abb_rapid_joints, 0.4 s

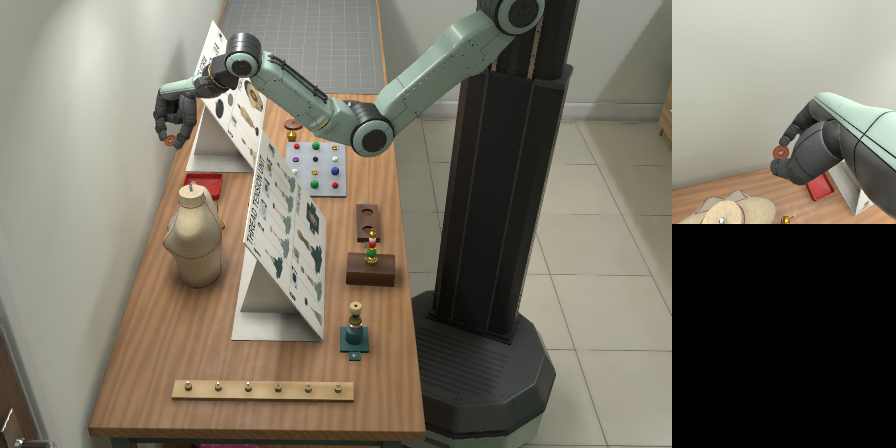R joints 50 43 91 -21 -92 48, 515 -600 304, 30 -15 -94, -20 -98 9, 12, tips 19 34 148, 21 77 150, 9 53 81, -13 50 73. Torso joints 649. Base. Camera 1665 317 1163, -72 -33 -61, -42 91 2
MoveAbsJ [49.8,43.2,91.0,-21.3,-92.4,48.1], vmax, fine, tool0;
g_MoveTo 11.8;
Set_thumb [19.1,34.1,148.5];
Set_index [20.6,77.1,149.6];
Set_middle [8.5,52.8,81.5];
Set_ring [-13.3,50.0,72.7];
Set_torso [648.7];
Set_base [0.0,0.0,0.0];

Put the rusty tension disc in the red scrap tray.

MoveAbsJ [49.7,43.2,90.9,-21.5,-92.3,48.2], vmax, fine, tool0;
g_MoveTo 0.0;
Set_thumb [20.1,38.3,147.4];
Set_index [20.7,73.4,148.7];
Set_middle [8.5,53.0,81.3];
Set_ring [-13.3,50.0,72.3];
Set_base [-52.7,4.2,-9.4];
